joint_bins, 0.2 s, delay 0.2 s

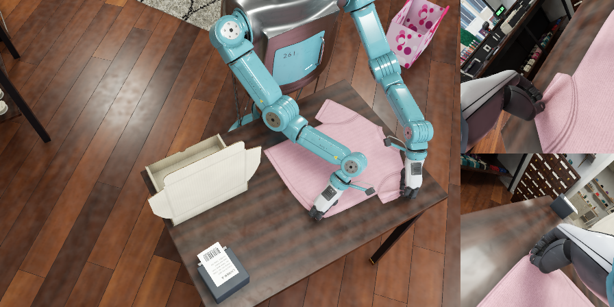R joints 58 -9 -25 41 -24 -100 101, 604 -179 14, 1 -1 -100, 15 -99 2, 0, tips 17 44 120, 21 59 124, 4 58 123. L joints 54 5 -27 54 27 -58 -7, 665 113 14, 2 -1 -100, -91 42 -2, 0, tips 17 -42 121, 21 -57 123, 4 -56 122. Torso joints 295. Base. Camera 969 -683 1334, -46 22 -86, 47 88 -2

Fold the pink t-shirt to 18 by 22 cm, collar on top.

129 127 128 126 128 128 129 0 128 130 127 128 126 127 129 127 128 127 129 128 131 128 127 128 0 128 126 127 128 129 128 128 129 128 128 128 128 128
